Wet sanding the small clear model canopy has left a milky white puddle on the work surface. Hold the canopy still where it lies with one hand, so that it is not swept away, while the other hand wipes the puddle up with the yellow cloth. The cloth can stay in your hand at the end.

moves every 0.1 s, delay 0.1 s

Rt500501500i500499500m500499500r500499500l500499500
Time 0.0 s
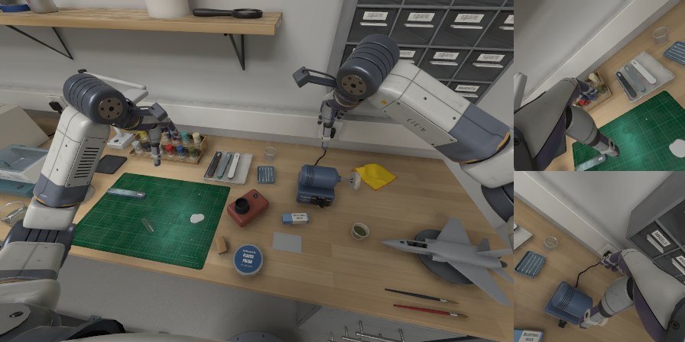C545 R547576361500600500516500599096t515488623i521606624m504606625r487607622l472604602e608558294 L436589359500600500484500401096t515512623i521394624m504394625r487393622l472396602e392597290

R508502500t500512501i500488501m500488500r500488500l500491505
R520505501t500511501i500487501l500492504
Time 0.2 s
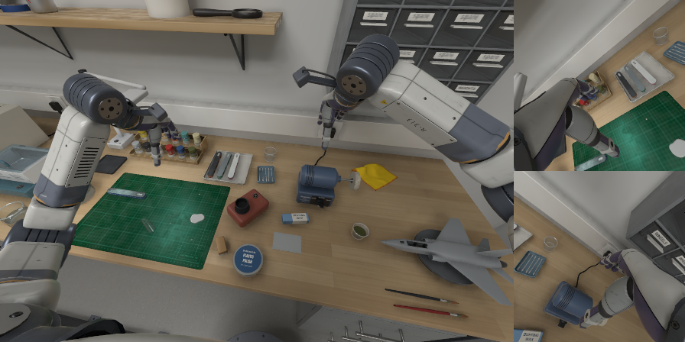C545 R547576361500600500516500599096t515489623i521604625m504606625r487606622l472603603e608558294 L436589359500600500484500401096t515512623i521394624m504394625r487393622l472396602e392597290

R537509501500501500500t500514501i500487501m500488500r500489500
R550512501t500511500i500490500m500488500r500489500l501490504
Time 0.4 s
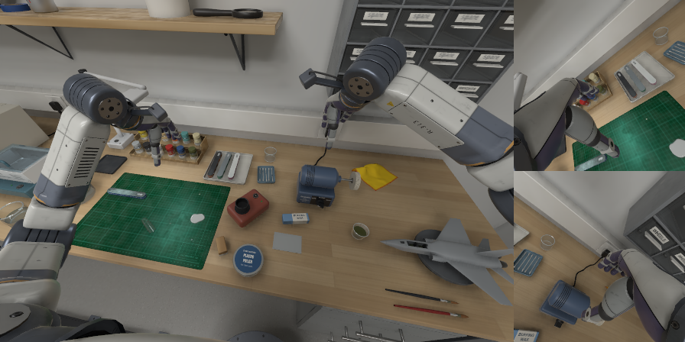C545 R552577362500600500516500599081t515499624i521593625m504596625r488596622l472596607e610558292 L437589359500600500484500401096t515512623i521394624m504394625r487393622l472396602e392597290

R558514501500502500500t500510501i500496500m500497500r500493500l500496502
R561515502t500504500i500497500m500496500l500496501
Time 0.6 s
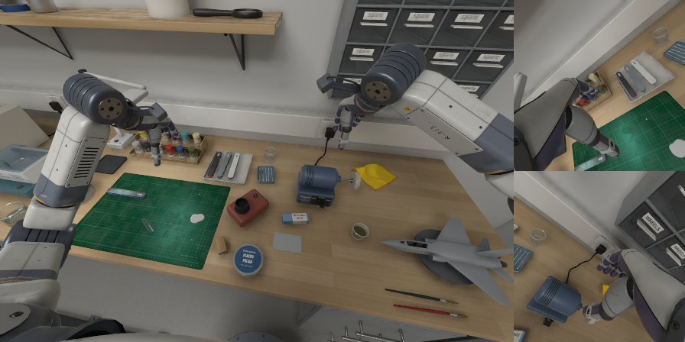C545 R562580362500600500517500598068t515506624i521587626m504589625r488589622l473590609e616560288 L436589359500600500484500401096t515512623i521394624m504394625r487393622l472396602e392597290

R560516502t500509500i500497500m500498500r500498500
R561516502500501500500t501519498i500490500m500493500
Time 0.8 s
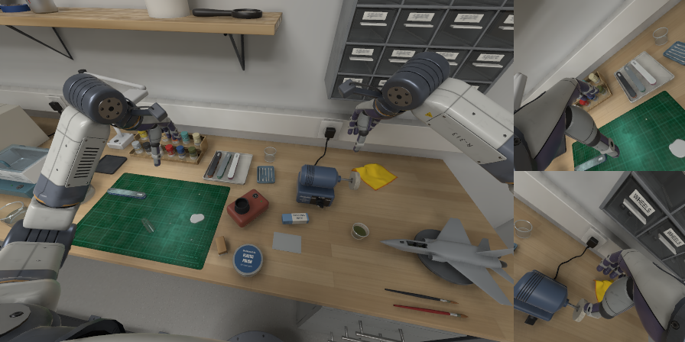C545 R574583363500600500518500598064t515509625i521587626m504589625r488588622l473587610e621561282 L436589359500600500484500401096t515512623i521394624m504394625r487393622l472396602e392597290

R559518503500502500500t500504500i500497500m500498500l499502499
R558520505t500493500i500502500
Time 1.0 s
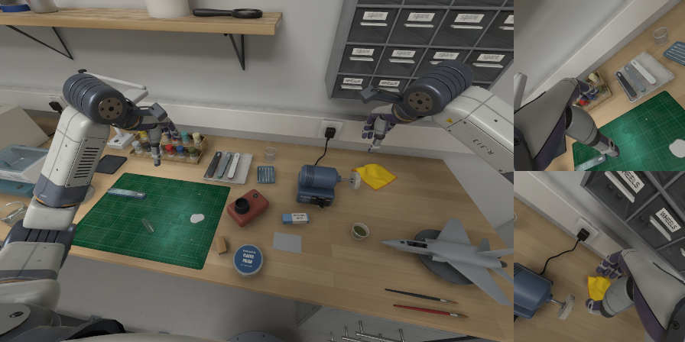C545 R585586363500600500519500598048t516520624i521581626m504585625r488586622l473585610e626562276 L436589359500600500484500401096t515512623i521394624m504394625r487393622l472396602e392597290

R554527508500502500500
R550533512
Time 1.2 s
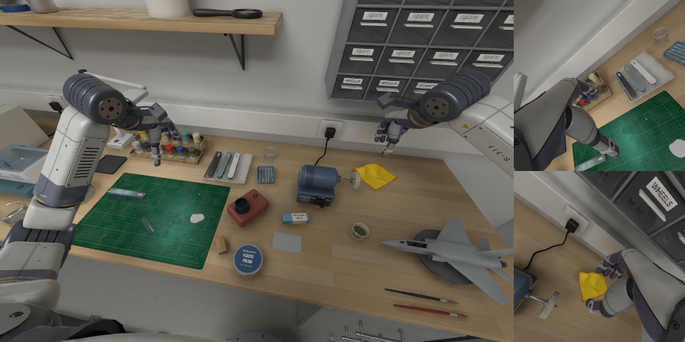C545 R597590364500600500520500598056t515513625i521583626m504585625r488586622l473584610e630564271 L436589359500600500484500401096t515512623i521394624m504394625r487393622l472396602e392597290

R542541516501502500500t500497500
R535546520501502500500
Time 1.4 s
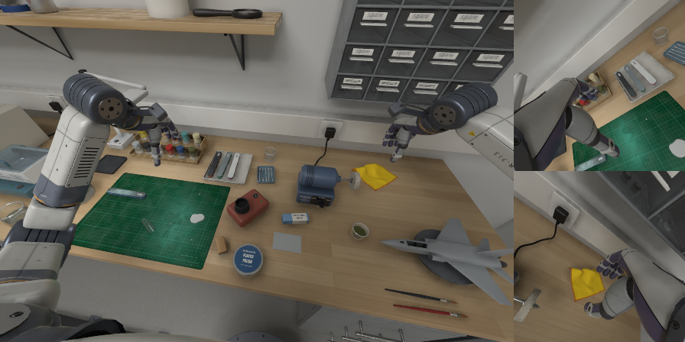C545 R606597367500600499521501598061t515509625i521585626m504586625r488586622l473584610e631565268 L436589359500600500484500401096t515512623i521394624m504394625r487393622l472396602e392597290

R526550523
R518553525500502499500
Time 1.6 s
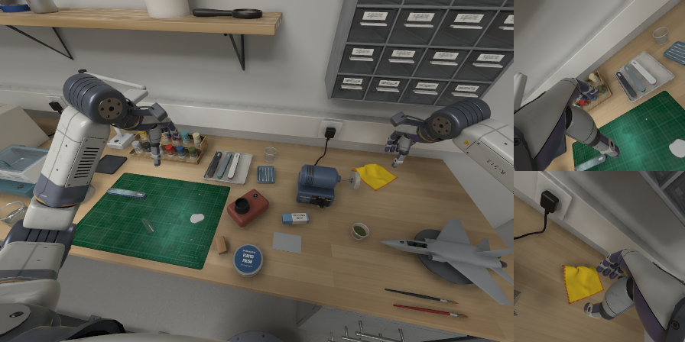C545 R613606371499600500522500597062t515509625i521585626m504586625r488586622l473584610e631568268 L436589359500600500484500401096t515512623i521394624m504394625r487393622l472396602e392597290

R511551524
R506544522
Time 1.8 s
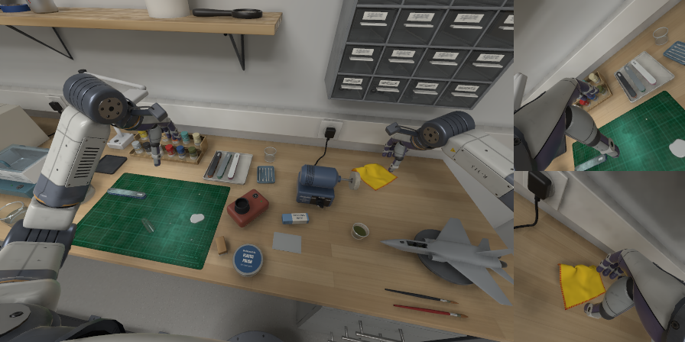C545 R616617376500600499524501597062t515509625i521585626m504586625r488586622l473584610e629572270 L436589359500600500484500401096t515512623i521394624m504394625r487393622l472396602e392597290

R504533517501501500500
R502524512
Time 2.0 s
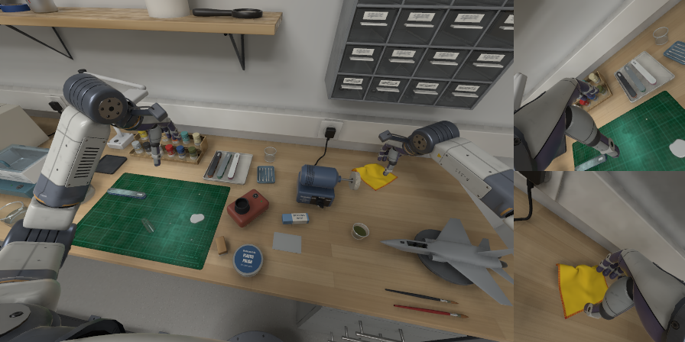C545 R618625380500600499524501597062t515509625i521585626m504586625r488586622l473584610e625575273 L436589359500600500484500401096t515512623i521394624m504394625r487393622l472396602e392597290

R501515507
hold
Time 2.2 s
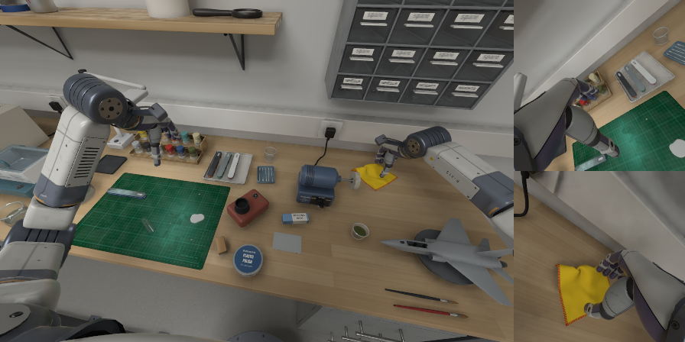C545 R618629382500600500525500597062t515509625i521585626m504586625r488586622l473584610e623577276 L436589359500600500484500401096t515512623i521394624m504394625r487393622l472396602e392597290

hold
hold
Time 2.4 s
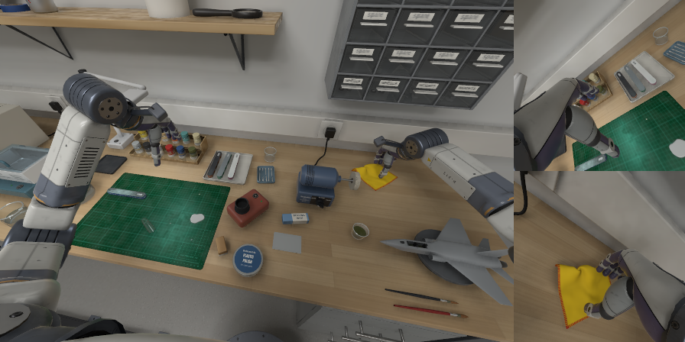C545 R618630382500600500525500597062t515509625i521585626m504586625r488586622l473584610e622577276 L436589359500600500484500401096t515512623i521394624m504394625r487393622l472396602e392597290

hold
R500500501
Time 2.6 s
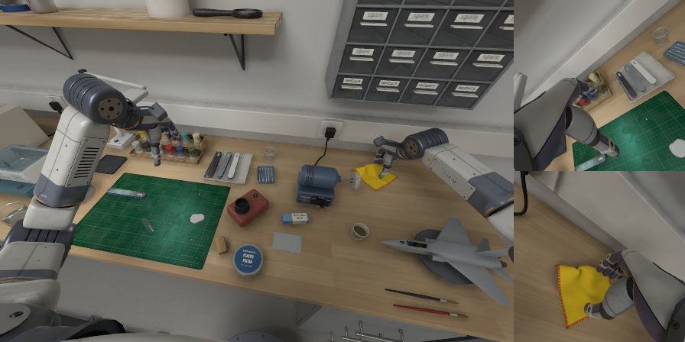C545 R618630382500600500525500597062t515508625i521585626m504586625r488586622l473584610e622577276 L436589359500600500484500401096t515512623i521394624m504394625r487393622l472396602e392597290

R500503501
R499504501
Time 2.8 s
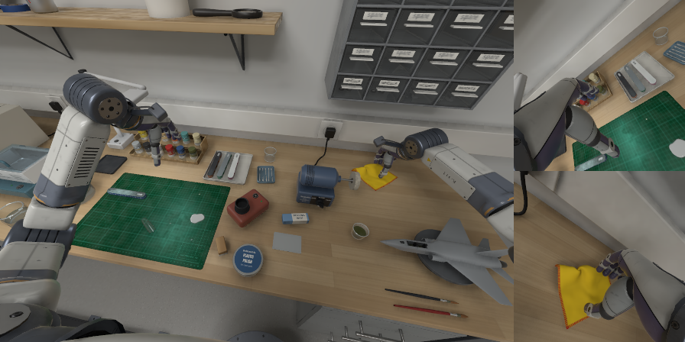C545 R618630382500600500525500597062t515508625i521585626m504586625r488586622l473584610e622577276 L436589359500600500484500401096t515512623i521394624m504394625r487393622l472396602e392597290

R500506501
R500506501
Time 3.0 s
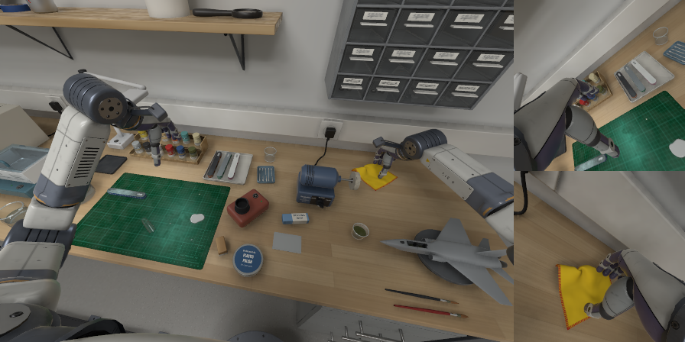C545 R618631383500600500525500597062t515508625i521585626m504586625r488586622l473584610e622578276 L436589359500600500484500401096t515512623i521394624m504394625r487393622l472396602e392597290

R500507501
R500506501
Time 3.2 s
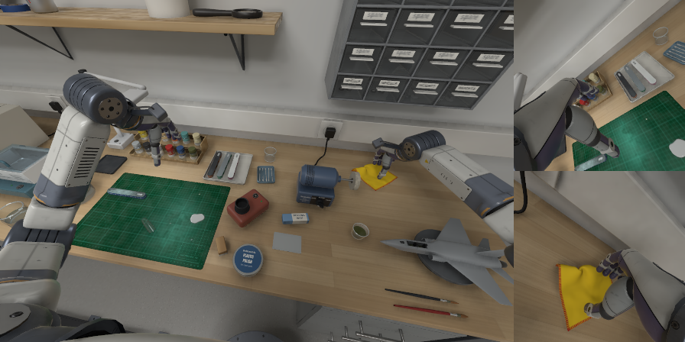C545 R618632383500600500525500597062t515508625i521585626m504586625r488586622l473584610e622578277 L436589359500600500484500401096t515512623i521394624m504394625r487393622l472396602e392597290

R500506501
R500505501
